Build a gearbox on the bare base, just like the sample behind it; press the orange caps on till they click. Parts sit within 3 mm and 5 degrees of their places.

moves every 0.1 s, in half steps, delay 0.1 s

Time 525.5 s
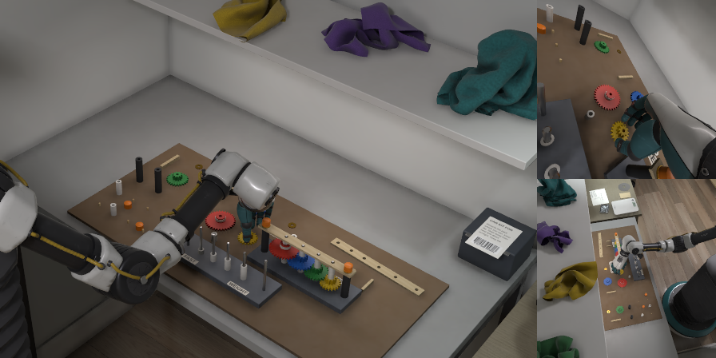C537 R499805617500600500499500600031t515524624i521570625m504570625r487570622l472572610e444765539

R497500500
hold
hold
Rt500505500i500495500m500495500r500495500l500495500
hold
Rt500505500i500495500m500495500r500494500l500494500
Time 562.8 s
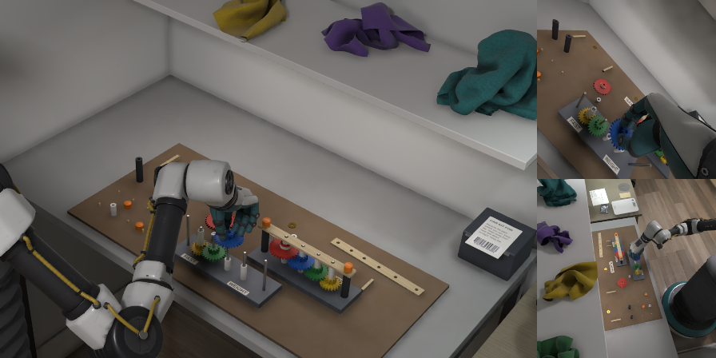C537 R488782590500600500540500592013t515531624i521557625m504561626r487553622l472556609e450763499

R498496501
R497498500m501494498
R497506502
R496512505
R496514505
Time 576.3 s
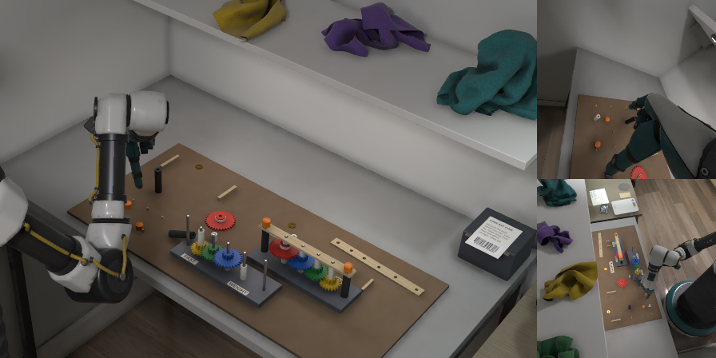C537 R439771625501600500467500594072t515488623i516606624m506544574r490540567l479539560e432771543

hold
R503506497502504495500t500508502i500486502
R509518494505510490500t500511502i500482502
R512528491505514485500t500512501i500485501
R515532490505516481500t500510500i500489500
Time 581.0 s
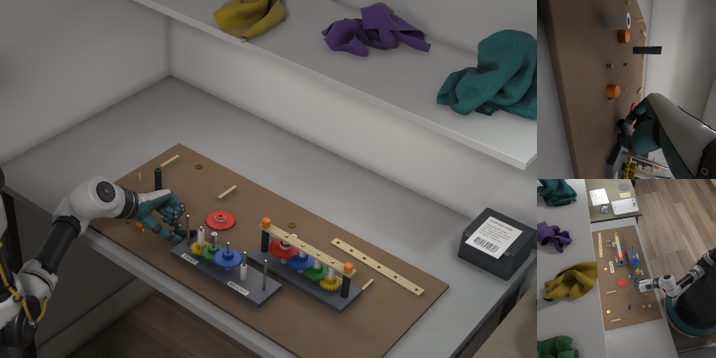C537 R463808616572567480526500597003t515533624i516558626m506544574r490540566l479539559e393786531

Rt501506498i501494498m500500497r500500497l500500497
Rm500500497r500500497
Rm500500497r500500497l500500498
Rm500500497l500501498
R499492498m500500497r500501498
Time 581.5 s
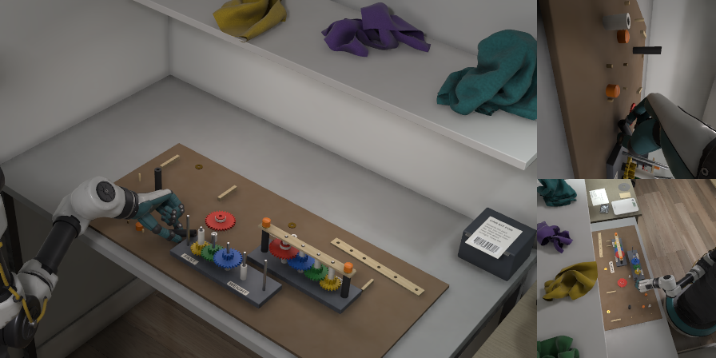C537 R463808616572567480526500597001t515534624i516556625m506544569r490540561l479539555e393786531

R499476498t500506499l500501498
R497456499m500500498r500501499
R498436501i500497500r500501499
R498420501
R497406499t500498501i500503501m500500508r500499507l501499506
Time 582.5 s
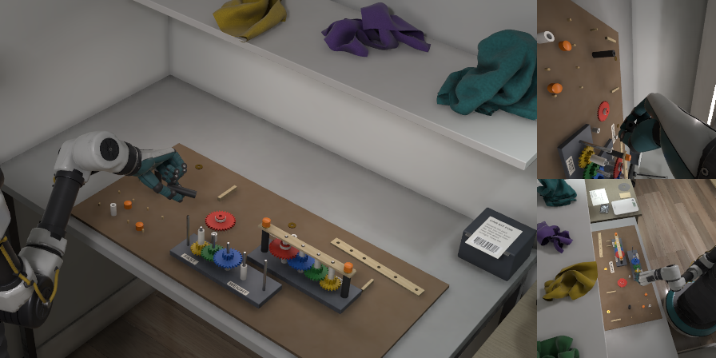C537 R463782618562577484525500597000t515540623i517552624m507544569r490541562l478540556e402783541

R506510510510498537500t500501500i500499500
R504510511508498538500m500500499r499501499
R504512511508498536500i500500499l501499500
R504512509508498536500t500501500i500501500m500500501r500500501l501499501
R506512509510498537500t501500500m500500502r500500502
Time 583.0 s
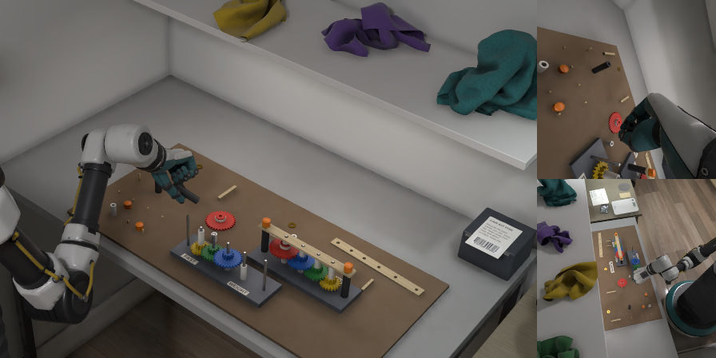C537 R464786621534594492523500597000t515540624i517553624m507544567r490541560l479540554e420779538

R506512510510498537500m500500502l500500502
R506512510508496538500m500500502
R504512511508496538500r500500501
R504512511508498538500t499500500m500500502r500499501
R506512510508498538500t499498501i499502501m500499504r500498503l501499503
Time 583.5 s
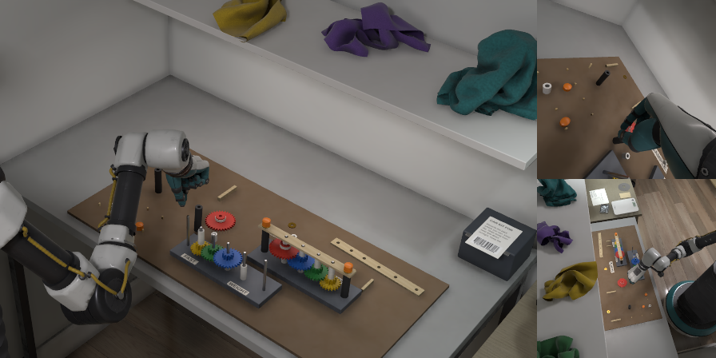C537 R465791625500600500520500598000t516539624i517554625m507544570r490541562l478540556e437771531

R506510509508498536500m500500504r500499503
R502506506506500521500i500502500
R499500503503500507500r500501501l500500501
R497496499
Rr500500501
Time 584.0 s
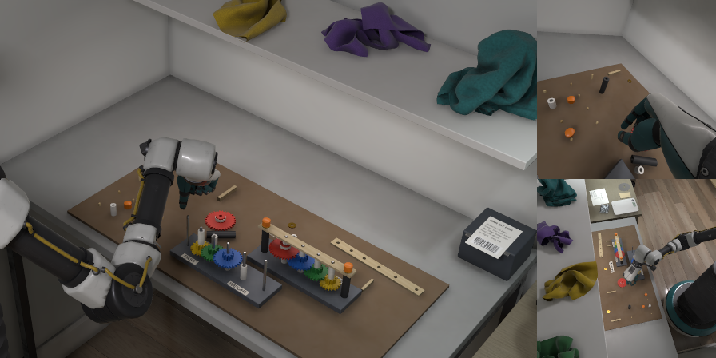C537 R465793627480598504519500598000t515537625i516556625m507544574r490540566l479539560e442768529

hold
hold
R512496504500504494500
R534496510497508488500
R546496514495510483500
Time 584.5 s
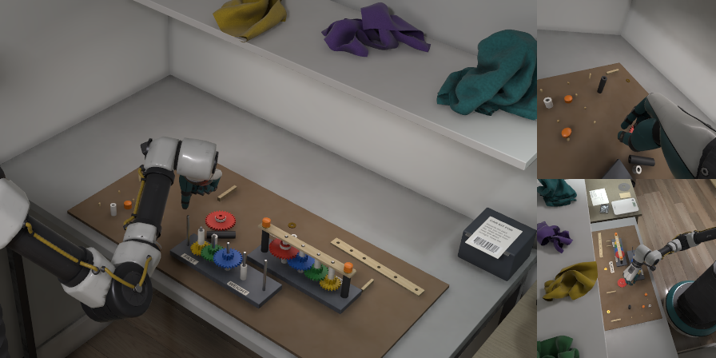C537 R469793627484599504522500598000t515537625i516556625m507544574r490540566l479539560e442767531

R547496516495512481500
R542496514496510480500
R534494510497508482500
R519496505497506486500
R507496502
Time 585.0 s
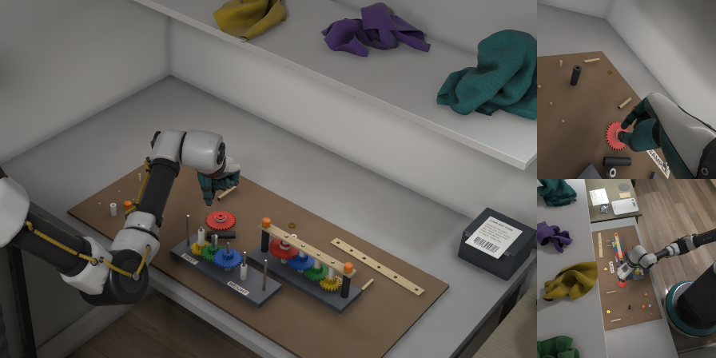C537 R480793631499600500530500595000t515537625i516556625m507544574r490540566l479539560e439767539

hold
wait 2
Rt500498500i499504501m499500501
Rt500485502i499518503m499502515r500499508l501499502
Rt500468502i500526503m498519539r499502528l502496516
Rt501466501i504539499m498543547r495535552l498514541
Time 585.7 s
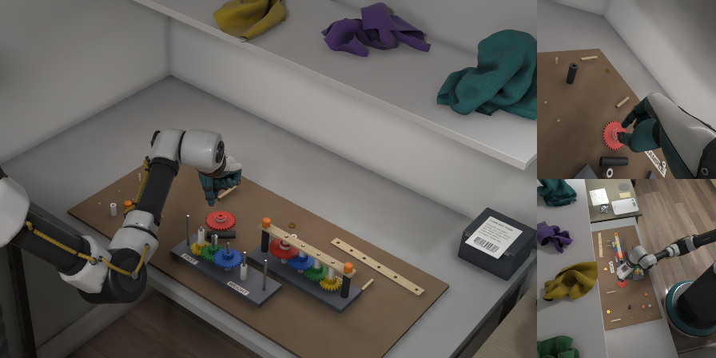C537 R480793631500600500530500595012t515529626i515568628m506544585r490539572l479538562e439768539

Rt501468497i504525498m499552532r497558545l493549544
Rt500479496i504519496m500537511r499556523l490563524
Ri503510498r501535502l495544503
Rm500512499r501515498l500520494
Rt500498499r500507499l501509495
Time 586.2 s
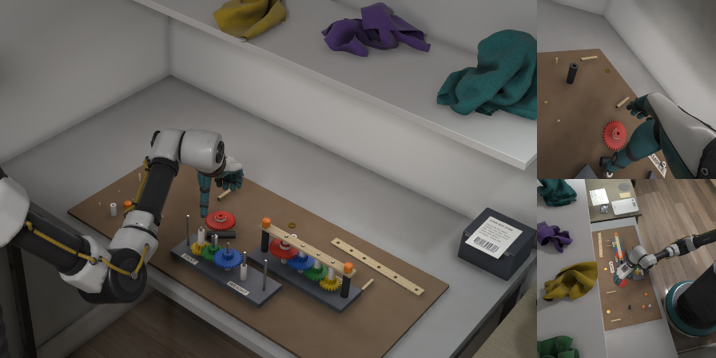C537 R480793631500600500530500595096t515489623i521605624m504598625r488602622l471597606e439768539

Rt500502501i500498501m500498500r500499500l500501500
R504502500500502500500t500514501i500488501m500488500r500489500l500489504
R512510504t500516501m500488500l500490504
R515514505502504499500t500513500i500489500m500488500r500489500
R515514505t500511500i500490500m500488500r500489500l500487501
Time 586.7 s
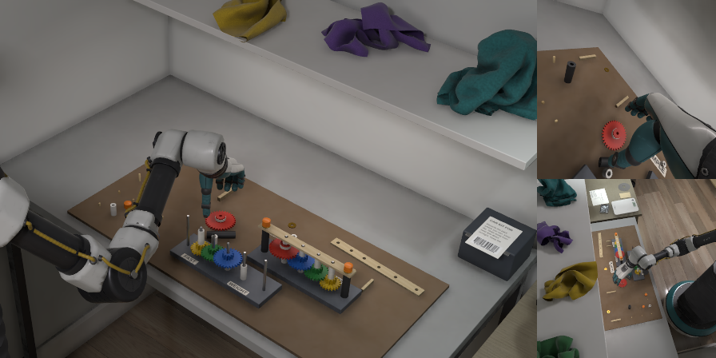C537 R482795631500600500531500595075t515503625i521593626m504593625r488595622l472591608e438767540

R509508501500502500500t500514500i500489500m500488500r500489500l500485501
R502500499t500513500i500490500m500488500r500489500l500487500
Rt500510500i500489500m500488500r500488500l500496500
Rt500508500i500488500m500495500r500488500l500496500
Rt500502500i500494500m500495500r500495500
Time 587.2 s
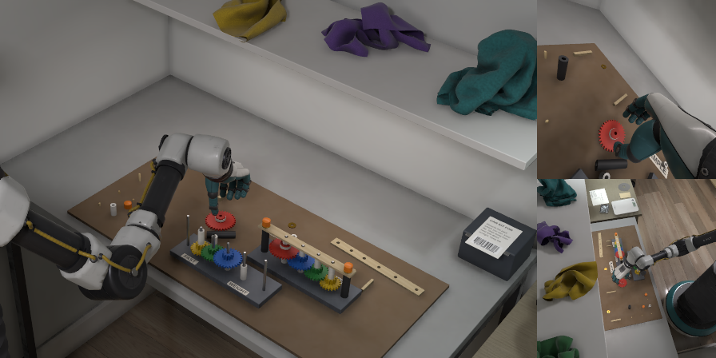C537 R484797632500600500533500594040t515520625i521576626m504574625r488577622l472575609e438767541

Rt500503500i500496500m500497500r500496500
Rt500502499i500497499
R497504499t500502500i500498500
R496518500
R495528498
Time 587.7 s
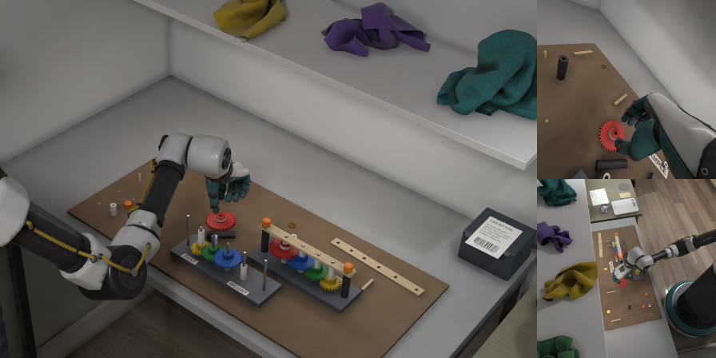C537 R484798632500600500533500594031t515524624i521569626m504570625r488571622l472572609e438768541

R495530498
R496526500
R497520499
R497510499
hold
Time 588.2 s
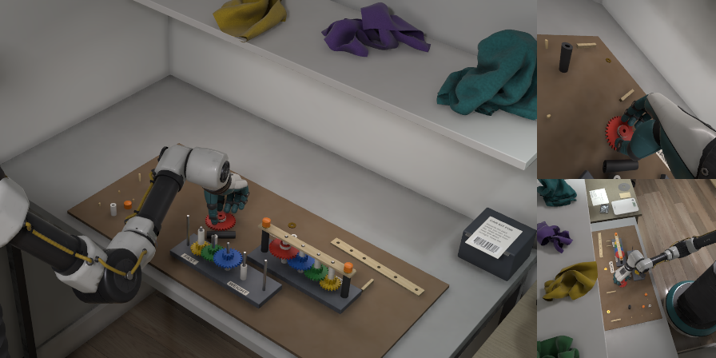C537 R484806632500600500533500594031t515524625i521570626m504570625r488571622l472572609e436769541

hold
R499496498
hold
Rt500505500i500493500m500495500r500494500l500495500
hold
Rt500505500i500493500m500495500r500494500l500495500
Rt500505500i500493500m500495500r500494500l500495500
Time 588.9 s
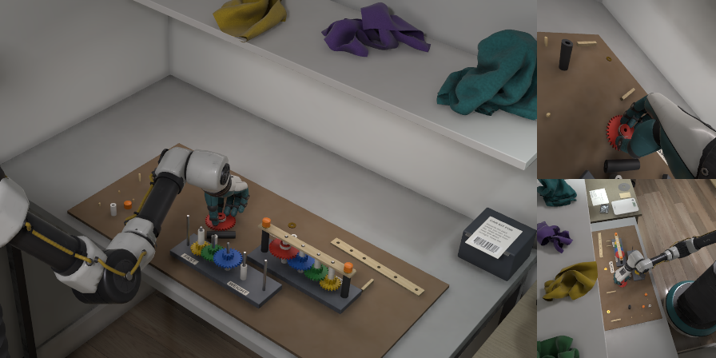C537 R484806632500600500533500594021t515529625i521563626m504565625r488565622l472567609e436769541

Rt500504500i500493500m500495500r500494500l500495500
Rt499500500i500497499m500495500r500494500l500494500
Rt500503499i500496499m500499500r500493499l500492500
Rt501509497i499495498m500500499
Rt501515496i499493498m500499499r500497500
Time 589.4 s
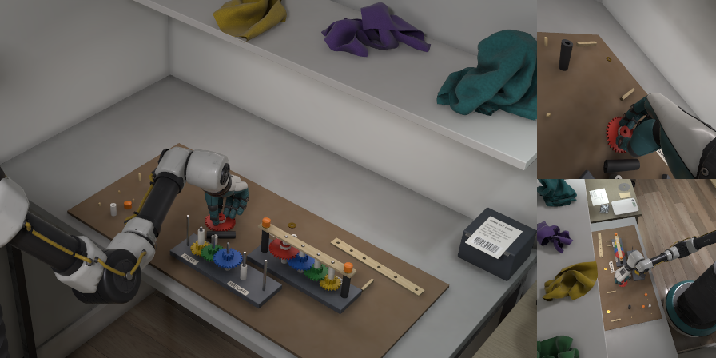C537 R484806632500600500533500594016t515530625i521559626m504562626r488555621l472557609e436769541

Rt501515496i499492497m500497498l501499500
Rt501512497m500495498
Ri500492498
hold
hold
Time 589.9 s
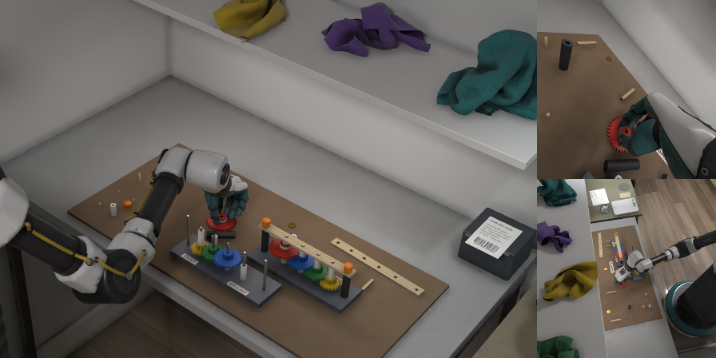C537 R484806632500600500533500594013t515532624i521557626m504562625r488554622l473556609e436769541

hold
R497482499
R495468498
R488456492499502498500
R480448482
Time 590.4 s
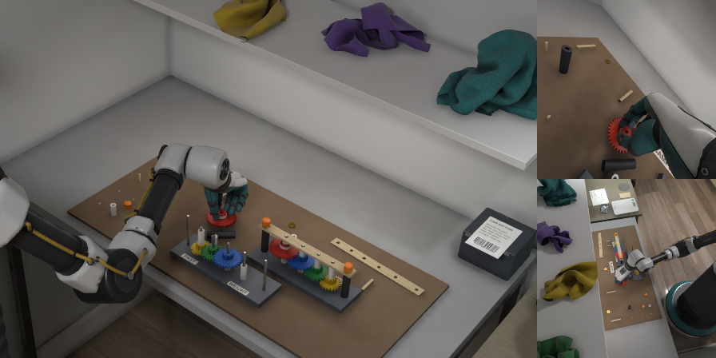C537 R483801631500600500533500594012t515533624i522556626m504563625r488554622l473556609e437769540

R470440473500504500500
R463432467
R457430461500504500500
R452432459500506500500t501513497i499493498m501493498r500498500l500498500
R452442459
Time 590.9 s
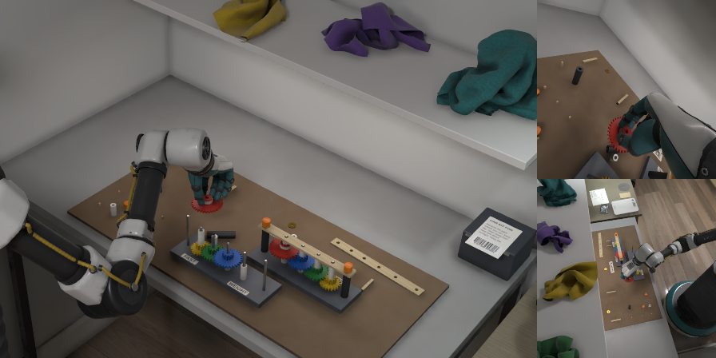C537 R473785622501600501537499593012t515533624i522556626m504563626r488554622l473556609e440769530

R457452463498504501500
R462466468499504503500
R468478474501504502500
R478488483
hold
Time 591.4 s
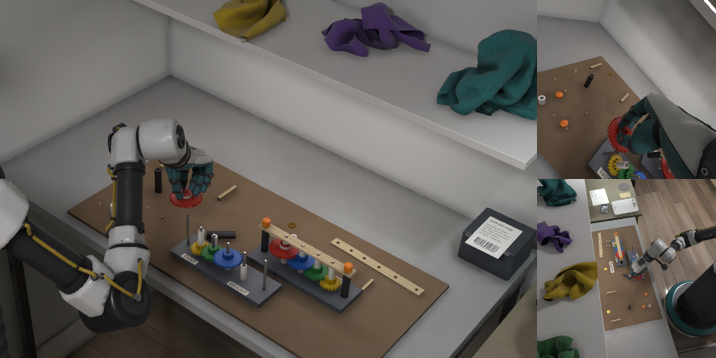C537 R464777615500600501540499592011t515533625i522556626m504563626r488552622l473554609e442768523

hold
hold
hold
hold
B498497501
B495491502
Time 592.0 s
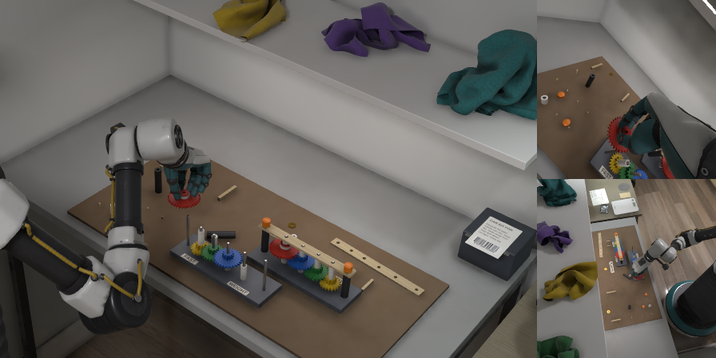C537 R464777615500600501540499592011t515533625i522556626m504563626r488552622l473554609e443768523

B492485504
R502498495500500500500 B489479505
B486473507
Rt501512496m500492497 B484469508
B482465509
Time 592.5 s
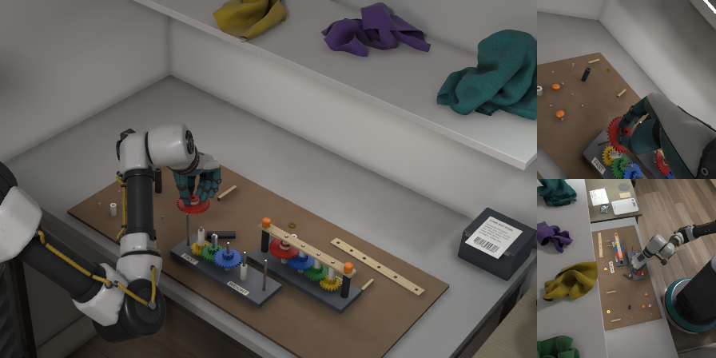C537 R472777609500600500538500592011t515533625i522556626m504563626r488552622l473554609e453768515

B481463509
B481462509
B480461510
B480461510
B481463509
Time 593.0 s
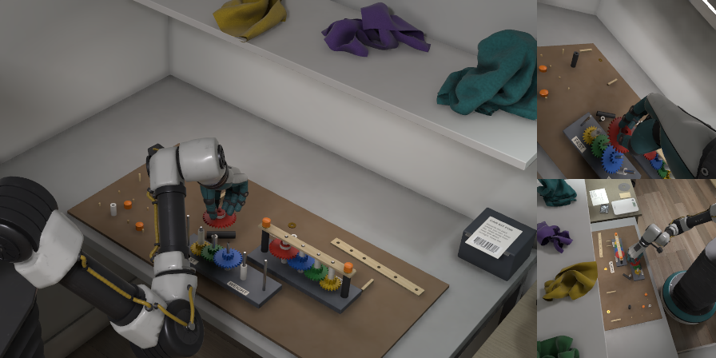C537 R486777598500600500535500594011t515533624i521556626m503562626r488552622l473554609e471768505

B482465509
B484469508
B486474507
B489479505
B492485504
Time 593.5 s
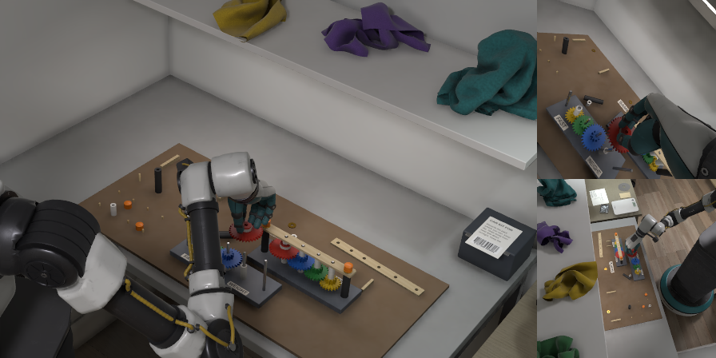C537 R498777589500600501532499595011t515533624i521556626m503562626r488552622l473554609e484768496

B495491502
hold
hold
R490508493
R484518482498502501500
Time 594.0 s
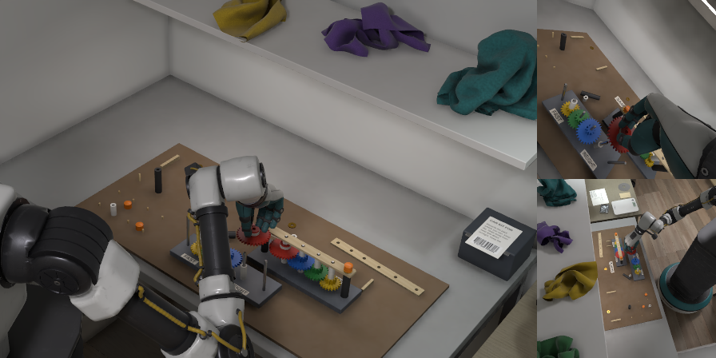C537 R500777588500600501531499595011t515533624i521556626m503562626r488552622l473554609e486769494

R484520475
R486516479500502500500
R488508489m501492496
hold
hold
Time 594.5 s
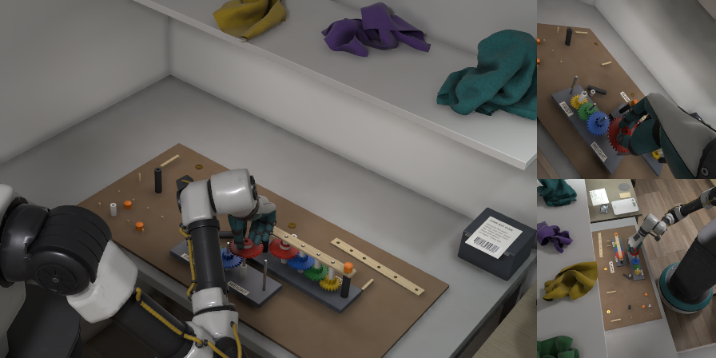C537 R496782583500600500533500595011t515533624i521556626m504562625r488552622l473554609e484771489

hold
R498506501
R497514503
R494516502
R496512501
